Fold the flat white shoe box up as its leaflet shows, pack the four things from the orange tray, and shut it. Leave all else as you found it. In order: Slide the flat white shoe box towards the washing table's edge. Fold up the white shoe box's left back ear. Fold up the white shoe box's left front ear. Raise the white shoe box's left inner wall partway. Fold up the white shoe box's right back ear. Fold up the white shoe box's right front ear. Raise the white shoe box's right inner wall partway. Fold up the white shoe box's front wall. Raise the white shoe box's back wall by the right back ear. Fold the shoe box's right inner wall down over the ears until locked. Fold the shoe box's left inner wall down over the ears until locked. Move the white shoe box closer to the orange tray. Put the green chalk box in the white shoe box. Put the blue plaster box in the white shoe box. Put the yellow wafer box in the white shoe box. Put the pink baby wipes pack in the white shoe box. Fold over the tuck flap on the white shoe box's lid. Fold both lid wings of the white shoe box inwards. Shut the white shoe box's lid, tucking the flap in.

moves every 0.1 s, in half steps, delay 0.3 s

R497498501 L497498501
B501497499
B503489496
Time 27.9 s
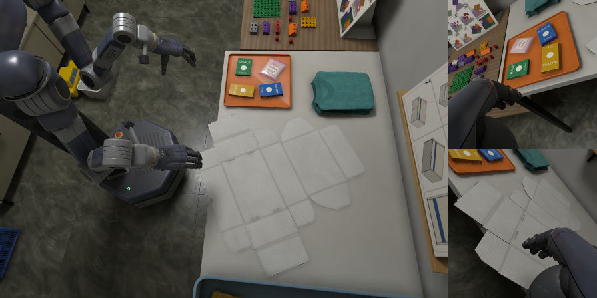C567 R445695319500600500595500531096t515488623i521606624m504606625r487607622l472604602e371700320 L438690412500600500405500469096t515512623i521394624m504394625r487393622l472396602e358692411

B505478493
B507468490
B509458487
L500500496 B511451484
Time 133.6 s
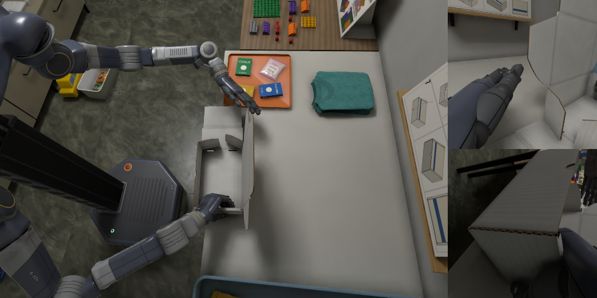C567 R479720283562578490509506599005t514536624i521557623m504556625r488555621l473556609e382679223 L488705369489562423410527534030t556396575i527357597m505347602r482355598l460377585e395681421

L549486496494476526500
L545488496495478524500
L527492496495486515500
L510498498
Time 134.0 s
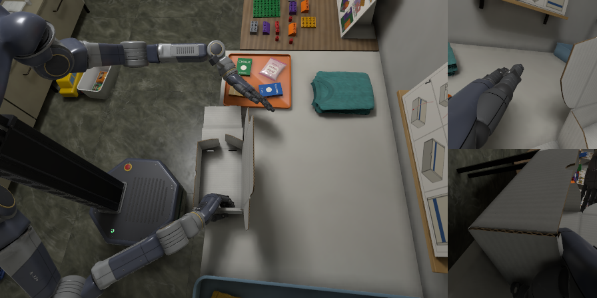C567 R479720283562578490509506599005t514536624i521557623m504556625r488555621l473556609e382679223 L499702368491556417402509517030t556396575i527357597m505347602r482355598l460377585e402677420

hold
hold
hold
Lt511508504i499504505m500502502
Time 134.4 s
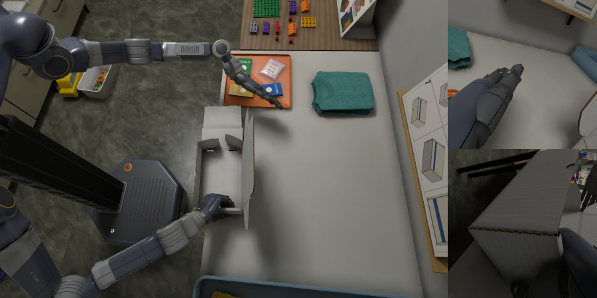C567 R479720283562578490509506599005t514536624i521557623m504556625r488555621l473556609e382679223 L504701367493552415400500509030t556396575i527357597m505347602r482355598l460377585e405675420

Lt523532520i497516515m500513511r501506506l501501501
Lt514562538i495525521m499528519r503513512l504505507
L499498497t480586545i495532521m499535519r504528520l508512513
Lt441587531m500532512r504524515l509514513
Lt449554513m500520505r503519509l507510508
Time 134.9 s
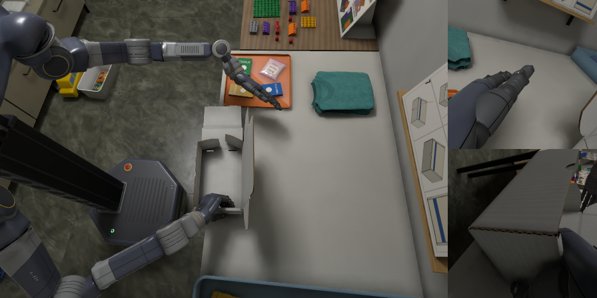C567 R479720283562578490509506599005t514536624i521557623m504556625r488555621l473556609e382679223 L504701367493552415400500509044t576424593i524371611m504360613r483361604l461379587e405675420

Lt466529499r502513505l504504503
Lt487511497m500504500l502504503
L498504495r500505502
L491522469502498501500e492508498
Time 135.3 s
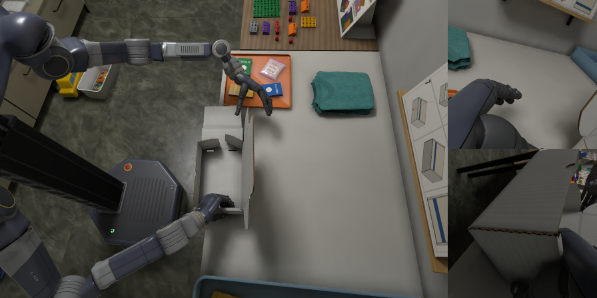C567 R479720283562578490509506599005t514536624i521557623m504556625r488555621l473556609e382679223 L504701367493552415400500509096t522506625i521394624m504392625r487388620l471394601e405675420

L483540440502494501500
L480544429500494500500
L480538432500494500500
L485524441
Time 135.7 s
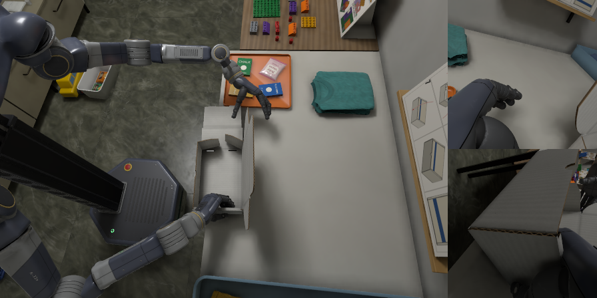C567 R479721283562578490509506599005t514536624i521557623m504556625r488555621l473556609e382679223 L503706361494553415400499507096t516512623i521394624m504394625r488393621l472395602e403678419

L488510449
L490504453e504502493
L489502454498500499500e505500494
L492500458
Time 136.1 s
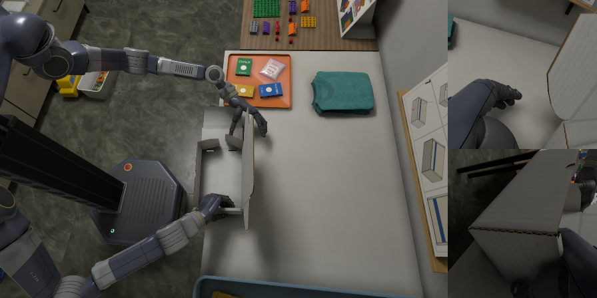C567 R479720283562578490509506599005t514536624i521557623m504556625r488555621l473556609e382679223 L499711347496553415400500504096t515512623i521394624m504394625r488393621l472395602e400683415

L492500467497500501500
L487500504497500501500
L478500543496500500500
L464500554
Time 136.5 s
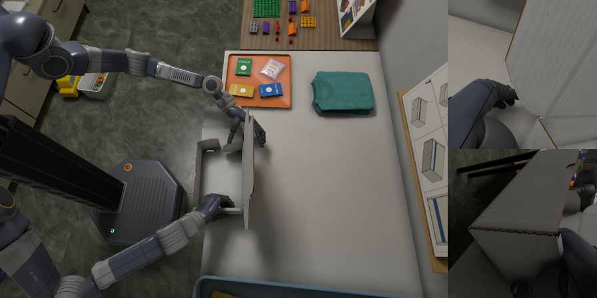C567 R479720283562578490509506599005t514536624i521557623m504556625r488555621l473556609e382679223 L498711339496552414400500504096t515512623i521394624m504394625r488393621l472395602e401683413

L454500537496500500500
L460500504496500500500
L471500474496502500500e480510499
L484500456
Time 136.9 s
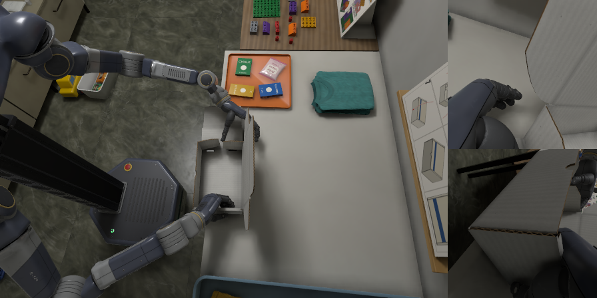C567 R479720283562578490509506599005t514536624i521557623m504556625r488555621l473556609e382679223 L491711348497549413400500503096t515512623i521394624m504394625r488393621l472395602e391687416

L494500459497500501500
L504490493493500501500
L512480530491500500500
L523468534487500500500
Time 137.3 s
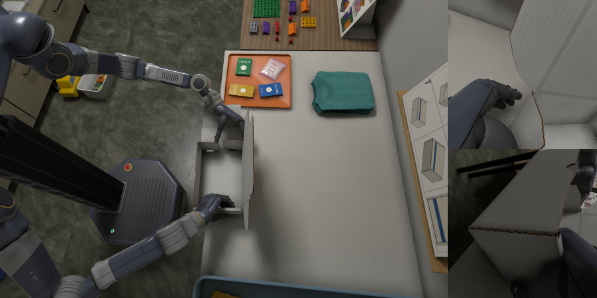C567 R479721283562578490509505599005t514536624i521557623m504556625r488555621l473556609e382679223 L486711341496546411400500504096t515512623i521394624m504394625r488393621l472395602e389689415

L533460514484500501500
L539460497484500501500
L540464487484500501500
L540482473484500501500
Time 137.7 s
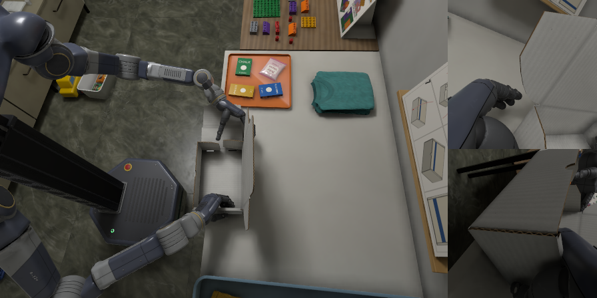C567 R479720283562578490509506599005t514536624i521557623m504556625r488555621l473556609e382679223 L492703346496537407400500504096t515512623i521394624m504394625r488393621l472395602e392688414

L539502463487500500500
L525514472491498500500
L511518488e510500489
L502522496
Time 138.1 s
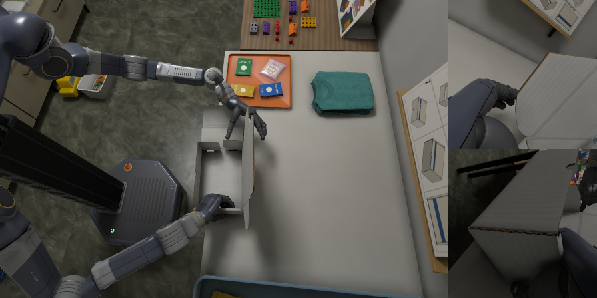C567 R479721283562578490509506599005t514536624i521557623m504556625r488555621l473556609e382679223 L500700341495527404400500505096t515512623i521394624m504394625r488393621l472395602e401686409

L498522499
L494518499t498500500
R499516497r500498499 L489508499
L486506497t496499500
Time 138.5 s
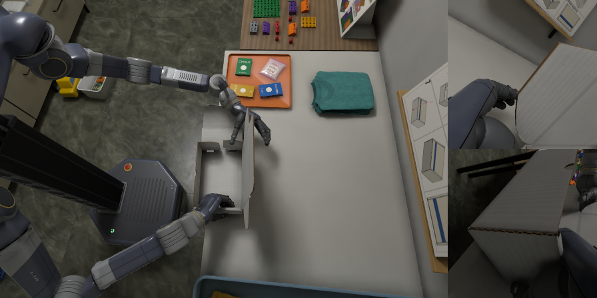C567 R479721284561578490509506599005t514536624i521556623m505556625r488556621l473556609e382679223 L502704340496525403400500504096t517513623i521394624m504394625r488393621l472395602e402687407

L486506497t495499500
hold
L496504498t493501499
hold
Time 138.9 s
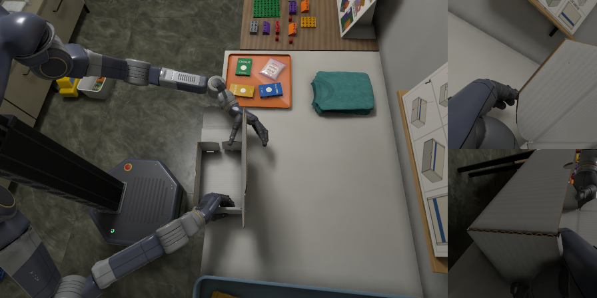C567 R479721284561578489510506599005t514536624i521556623m505556625r488556621l473556609e382679223 L499706340496525403400499504096t519511623i521394624m504394625r488393621l472395602e400688407

Lt492501499
hold
Lt492501499
hold
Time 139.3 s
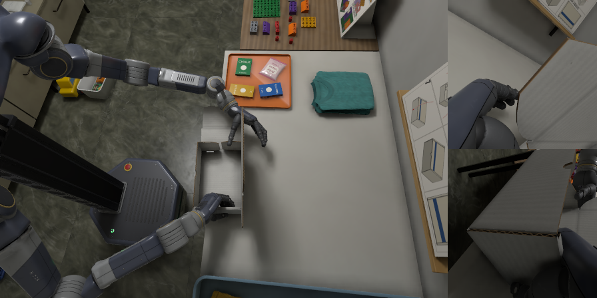C567 R479721284561578489509506599005t514536624i521556623m505556625r488556621l473556609e382679223 L499706340496525403400499504096t518512623i521394624m504394625r488393621l472395602e399688407

Rt503522491i500496498m500493497 Lt492500499
Rt505530486i499491497m500490496r500496499 Lt492500499
Rt505531485i499491496 L496498507504502496500t496490501i500506501m500507500r500506500l500504502
Rt505532485i499491496m500489495l500499500 L491482531510504489500t498484501i500512501m500513500r500512500l501509505
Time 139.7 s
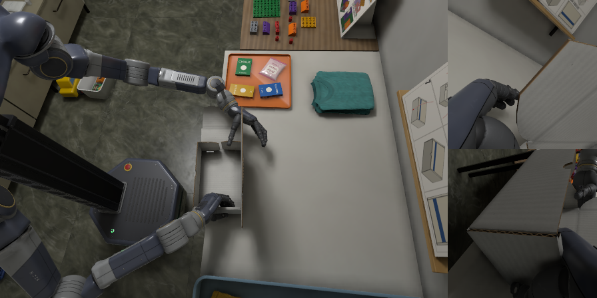C567 R479721284561578489509506599005t514536624i521556623m504556625r488556621l473556609e382679223 L499706340496525403400499504096t516512623i521394624m504394625r488393621l472395602e399688407

Ri500491496r501495498 L486468555514506480500t499486501i500513501m500513500r500512500
L484468568518506473500t499495500i500506500m500506500r500511500l500506503
L482474567522508471500t500497500i500505500m500505500r500505500l500502501e479492532
L478480565524508470500t500495500i500502500m500502500r500504500l500504502e480490530
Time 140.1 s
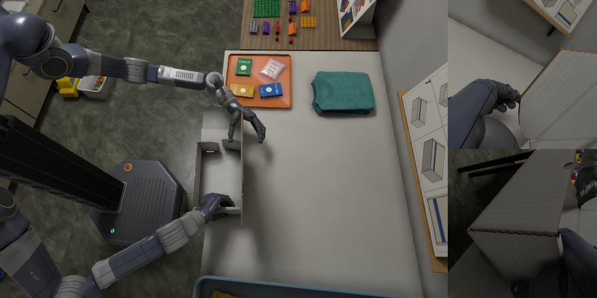C567 R479721284561578489509506599004t514537624i520555623m503555625r487556622l473556609e382679223 L497702346496532405400506506078t515498624i521405625m504406625r488404622l472402606e397687410

L475484563523508471500t500498500i500501500m500501500r500501500l500501500e477494524
L469490558523510471500i500502500m500501500r500501500l500503501e473500518
L462496553523510471500e468506515
L458504548522508471500t500501500e462510510
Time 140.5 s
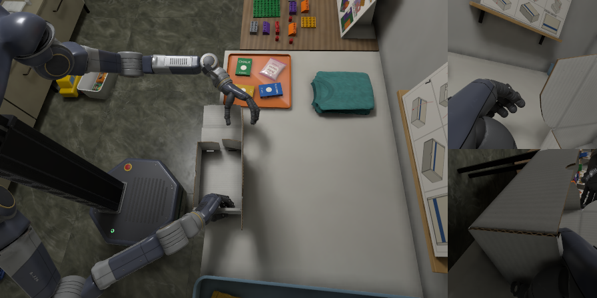C567 R479721283562578490509506599004t514537624i520555623m503555625r488555621l473555609e382679223 L493698361500548412405526514070t515494624i521409625m504409625r488410622l472407608e392686416

L455510545523508471500l501502501
L452512541523510471500
L449514539523510471500l501500500
L449514539523508471500l500499500
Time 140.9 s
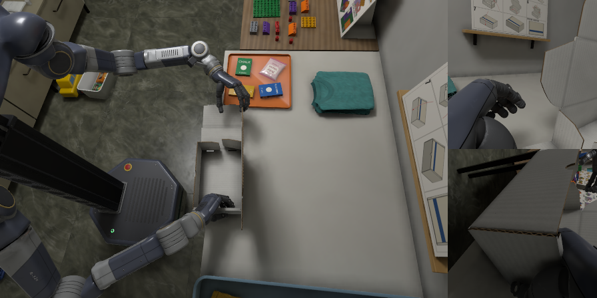C567 R479721283562578490509506599004t514537624i521555623m503555625r488555621l473555609e382679223 L484700373507562422414543526070t515495624i521411625m504410625r488410622l472408608e383688419

L449516539522508473500
L448516541522510473500
L448516541523510471500e458510490
L448516541523508471500e459510488
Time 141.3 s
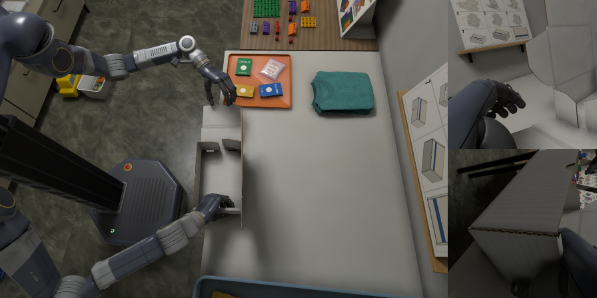C567 R479721283562578490509506599004t514537624i520555623m503555625r488555621l473555609e382679223 L474703382518572433426555540070t515495624i521411625m504410625r488410622l473408608e373692416

L449516539523508471500
L449516539522510473500
L456514534521508477500
L475508519512504486500
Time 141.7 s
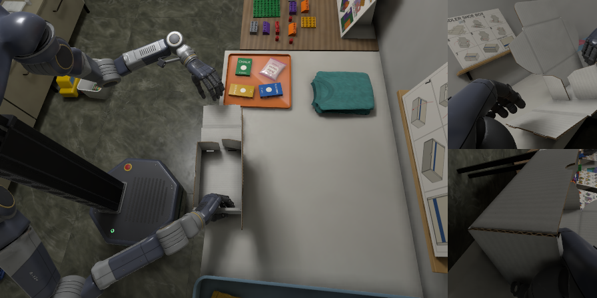C567 R479721283562578490509506599004t514537624i520555623m503555625r488555621l473555609e382679223 L463707392531578445442561554070t515495624i521411625m504410625r488410622l473408608e363695412

L491502504
L500500500
hold
hold
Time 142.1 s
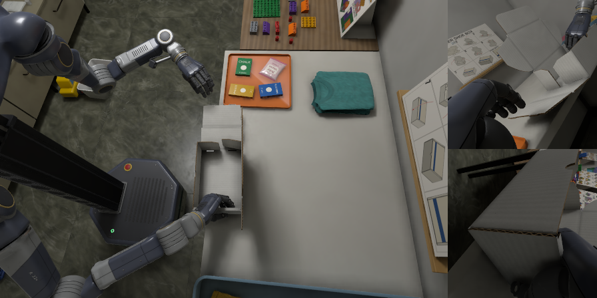C567 R479721283562578490509506599004t514537624i521555623m503555625r488555621l473555609e382679223 L457709397539578451452562562070t515495624i521411625m504410625r488410622l473408608e359697409

hold
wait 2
L522492464508512506500
L542484429519524512500
L549482412523528512500
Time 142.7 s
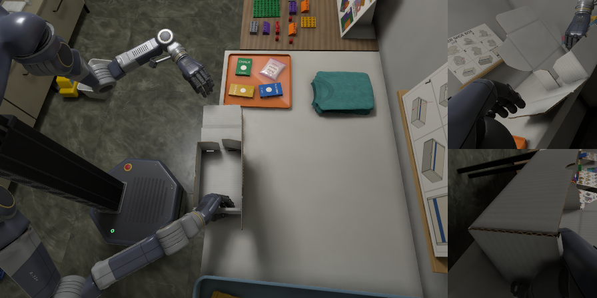C567 R479721283562578490509506599004t514537624i521555623m503555625r488555621l473555609e382679223 L457709397538579451451562562070t515495624i521411625m504410625r488410622l473408608e360697409

L548482414521526511500
L546490413518526509500
L544502412514524507500
L540520411507522504500
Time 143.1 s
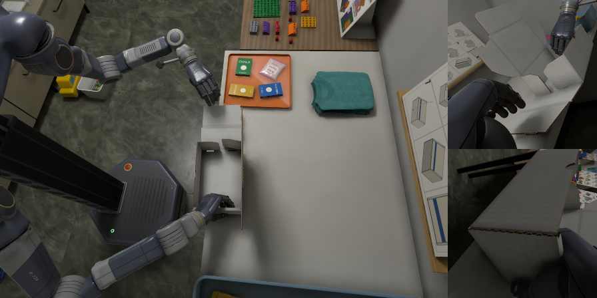C567 R479721283562578490509506599004t514537624i521555623m503555625r488555621l473555609e382679223 L465706383524587457459549577070t515495624i521411625m504410625r488410622l473408608e374690420

L536536406502518501500e566488480
L524530420500510500500e544496480
L510518436500504500500e523502480
L499510444499502497500e512506481
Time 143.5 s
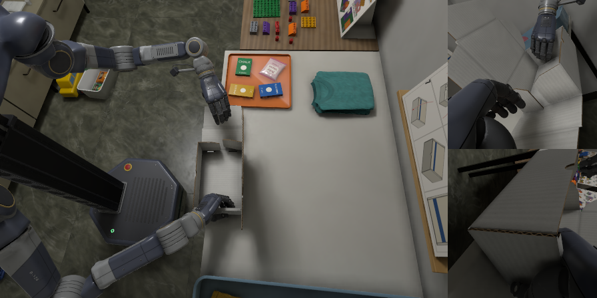C567 R479721283562578490509506599004t514536624i521555623m503555625r488555621l473555609e382679223 L474709364512592462472540587071t515496624i521411625m504410625r488410622l473408608e391684420

L495504457
L488490505498496499500t502494501i500501500r500503500l500503501
L480476557496490500500t504485501i500504500m500502500r500506500l500506501
L472470591494484499500t503489501r500501500l500504501
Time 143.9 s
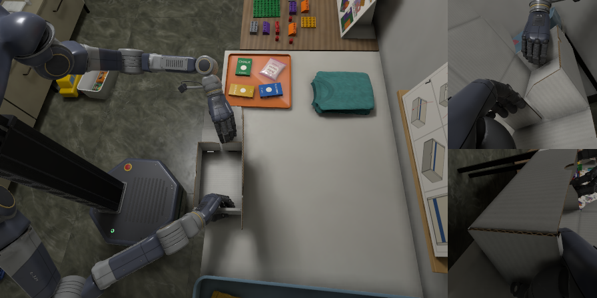C567 R479721283562578489509507599004t514536624i521555623m503555625r488555621l473555609e382679223 L476712352511592462475540588078t512504624i521411625m504410625r488410622l473408608e395684417

L462468597490482497500t501499500i500498500m500500501r500497500l500498499e426516519
L458468597490480497500m500499500r500496500l500495499e424516513
L457474595491480496500m500499500e428518502
L458490593487478494500e428522486
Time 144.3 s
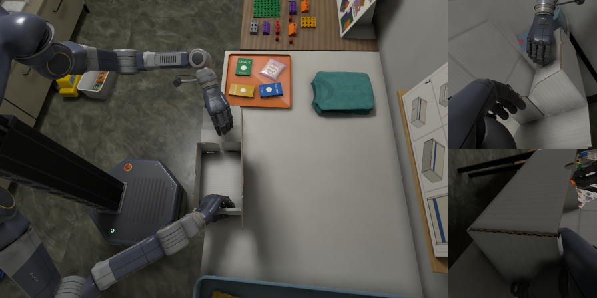C567 R479721283562578490509506599004t514536624i521555623m503555625r488555621l473555609e382679223 L472707364515591460468542585064t515492625i521415625m504412625r488413622l473413609e383687420

L459510591486476493500
L463538587482476491500
L469556576481478488500
L480540544488486492500
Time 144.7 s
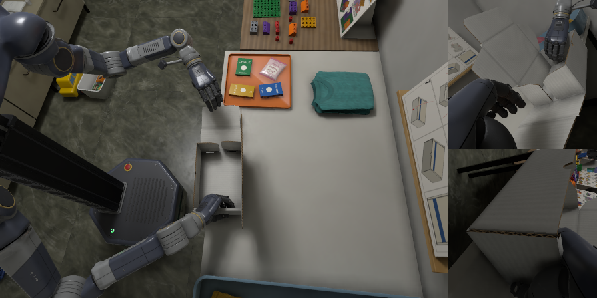C567 R479721283562578490509506599004t514536624i521555623m503555625r488555621l473555609e382679223 L463703385526586456457552574070t515495624i521411625m504411625r488410622l473408608e367693417

L493514514
hold
hold
L493544496
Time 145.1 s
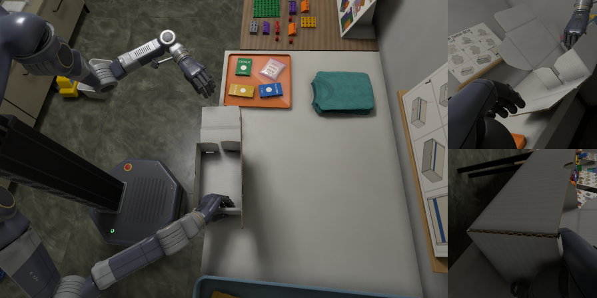C567 R479721283562578490509506599004t514536624i521555623m503555625r488555621l473555609e382679223 L458711398538578451452562562070t515495624i521411625m504411625r488410622l473408608e361697409

L488582489500498500500
L492568462502498496500e500526437
L503530437505502494500e506524429
L517488430509512491500e513510466
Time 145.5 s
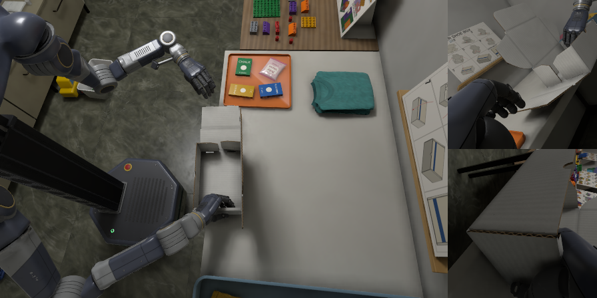C567 R479721283562578490508506599004t514536624i521555623m503555625r488555621l473555609e382679223 L457718398538579452451562562070t515495624i521411625m504411625r488410622l473408608e360699405

L531456437511518488500e521496515
L542440447512520486500
L546436449511522483500
L547438443511520479500
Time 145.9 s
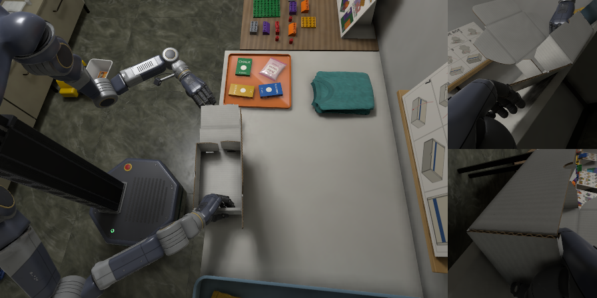C567 R479721283562578490508506599004t514536624i521555623m503555625r488555621l473555609e382679223 L459722385540579453458561567070t515495624i521411625m504411625r488410622l473408608e363701399

L548444432510516476500
L548450423509512473500
L547456421510510471500
L540472424506510474500e538490504
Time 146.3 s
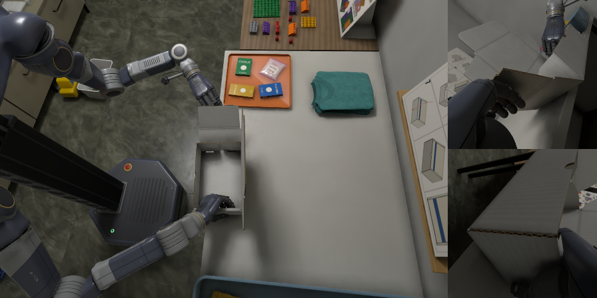C567 R479721283562578490508506599004t514536624i521555623m503555625r488555621l473555609e382679223 L471707371545576453480559578070t515495624i521411625m504411625r488410622l473408608e373697407

L532486427503508477500e531494496
L522500426503504481500e519502485
L513510426505500485500t500499500i501500500r500502500l500501501e511508479
L506514429517498488500t500494500i500502500m500502500e508506484
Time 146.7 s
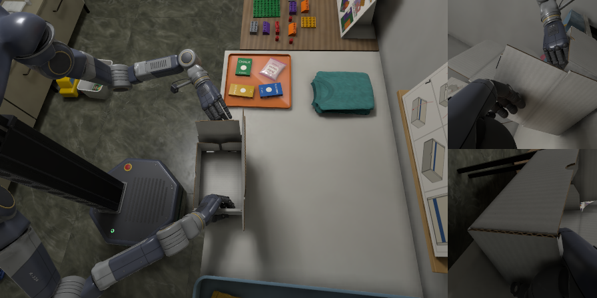C567 R479721283562578490508506599004t514536624i521555623m503555625r488555621l473555609e382679223 L480700356554570454496557582069t515495624i521412625m504411625r488410622l473408608e381695408

L501518431528496489500t500496500i501500500m500504500r500504500l500503501e513500493
L501520445533496492500t500496500i501503500m500502500r500504500l500503500
L500518460536498496500t500488500i501508500m500504500
L498518477537500498500t501479497i500512499m500506499
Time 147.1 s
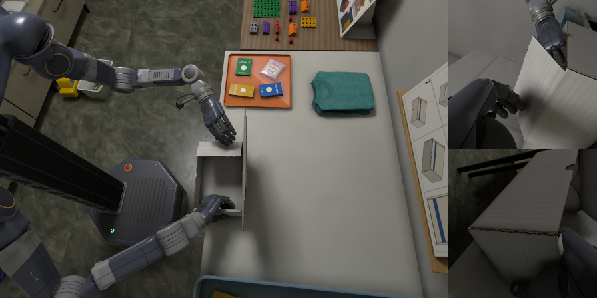C567 R479721283562578489509506599004t514536624i521555623m503555625r488555621l473555609e382679223 L483702339562569462502547588063t515492624i520415625m504413625r488412622l473410609e384696405

L497522487536500500500t500502500i500498500m500502500
L496526489536500500500i501494500
L496530489536500500500t503503501i501495501m500501501r500503500l500503500
L499530497525500499500t502499500i501500500m500500501l500505500
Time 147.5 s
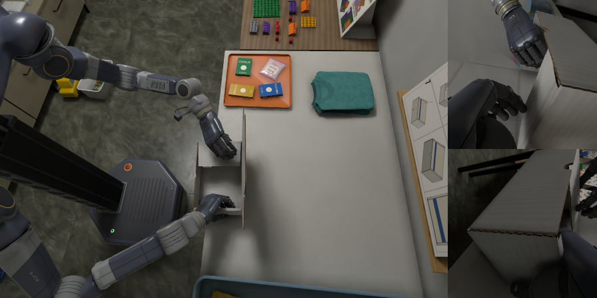C567 R479721283562578489509507599004t514536624i521555623m503555625r488555621l473555609e382679223 L483706335564574480502525597051t513486624i520422625m504418625r488415622l473413609e391692407

L500528504513500500500t500491500i500507500m500502500r500507500l500508500
L499528506508500502500t500491499
L499528506506500501500i500505500
L499518506t501492499i500505499m500502499r500503500l500502500
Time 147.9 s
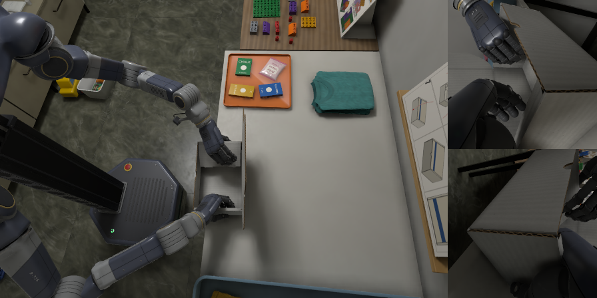C567 R479721283561578489509506599004t514536624i521555623m503555625r488555621l473555609e382679223 L483712334564576496502504600058t515490625i521417625m504417626r488418622l473417609e394691407

L499510506m500503500r500503500l500502500
L500506504t501496500i501504500m500502500
L500504504t501498500
L499502506t501496500i500507500m500503500r500503500l500503500
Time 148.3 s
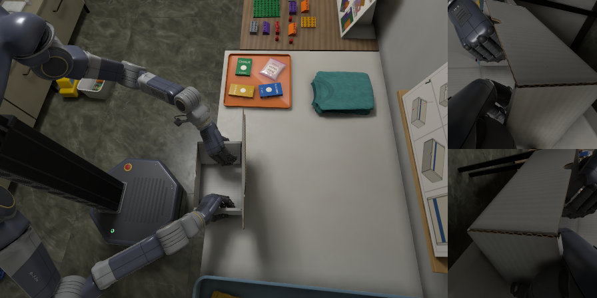C567 R479721283562578489509506599004t514536624i521555623m503555625r488555621l473555609e382679223 L483715336564577499502500600047t514483624i520422625m504419625r488423622l473422609e394691407

L499502506t500495500
L501500507t500495500i500507500m500503500r500503500l500503500
L501498507t500494499i500508499m500503500r500503500l500503500
L501498507t500493499i500509499m500504500r500503500l500503500
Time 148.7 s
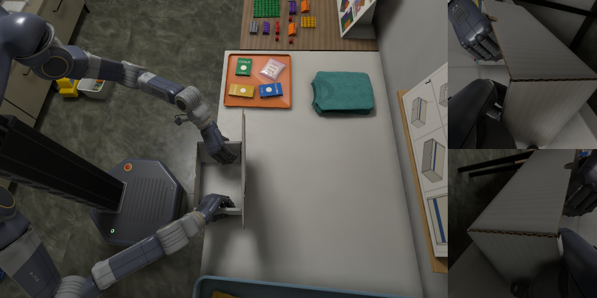C567 R479721283562578489509506599004t514536624i521555623m503555625r488555621l473555609e382679223 L483716337564577499502500600042t515480624i521424625m504422625r488426622l473424609e393691407

Lt500492498i500510498m500505499r500503500l500503500
L500498504t500492498i500509498m500504499r500503500l500503500e503494508
L500498504t501491498i500509498m500504499r500503500l500503500
L500498504t501491499
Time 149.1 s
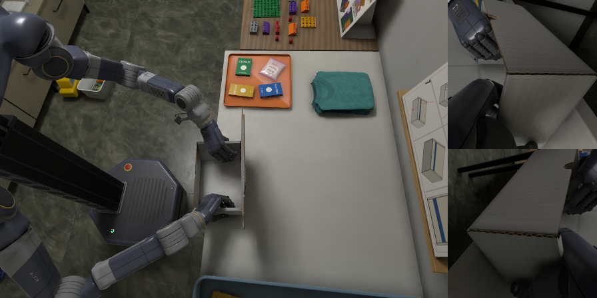C567 R479721283562578490509506599004t514536624i521555623m503555625r488555621l473555609e382679223 L483716338564577499502500600030t515474623i521430625m504427625r488431622l472429609e393691408

L500498504i499508499m500503500r500502500l500502500
Li499509498r500502500l500502500
L500498504t500493498i499511498m500502500r500503500l500503500
Lt500492498i500512497m500503500l500503500
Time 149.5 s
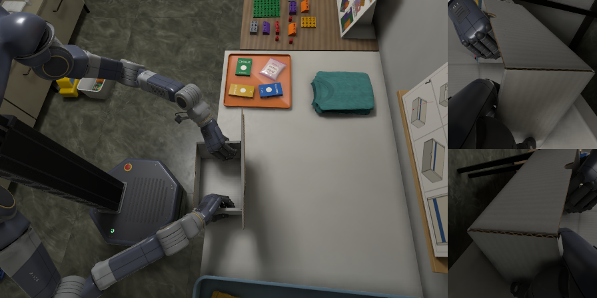C567 R479721283562578490508506599004t514536624i521555623m503555625r488555621l473555609e382679223 L483716339564577499502500600023t515470623i521431625m504431624r488434622l472431609e393691409

Lt501491498i500513497
L500498504t501493498i500511497
Lt501489497i499513497m500502500
L500498504t501486496i499515496m500503499
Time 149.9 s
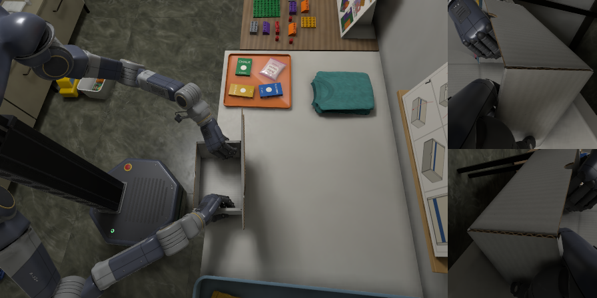C567 R479721283562578490508506599004t514536624i521555623m503555625r488555621l473555609e382679223 L483715339564577499502500600021t515469623i521432625m504434624r488436622l472434609e392691409

L502498505t501483494i499517495m500504498
L502498505t501482493i499518494m500505498
Lt501479493i499521494m500507498r500503500l500502500
L502498505t502479492i499521493
Lt502478492i500522493m500508498
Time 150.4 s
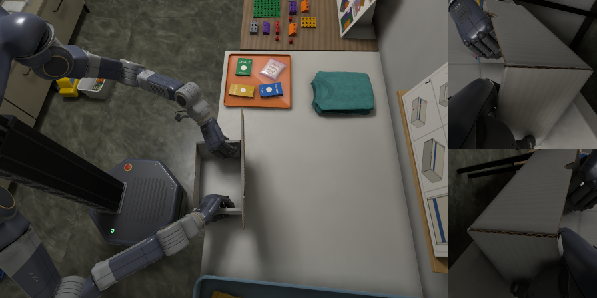C567 R479720283562578491508505600004t514536624i521555623m503555625r488555621l473555609e382679223 L483715339564577498502500600019t515467623i521432625m504434624r488437622l472435609e392691409

Lt502477491i500522492r500505498
L502500505t502475490i500524492m500509497l500501500
Lt502474489l500502500
hold
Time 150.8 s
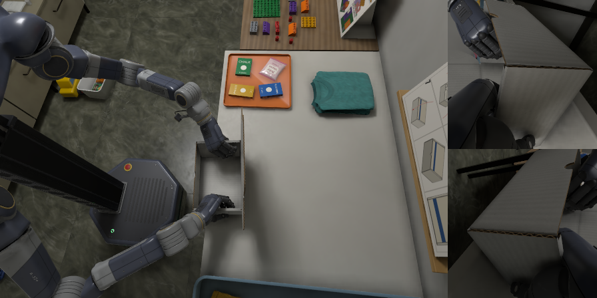C567 R479720283562578491508505600004t514536624i521555623m503555625r488555621l473555609e382679223 L483715340564577498502500600016t515466623i521435625m504436624r488439622l472437609e392691409

Lt501478491i498517493l500502500
Lt501487496i498509497m500502500l501502500
hold
L498498499
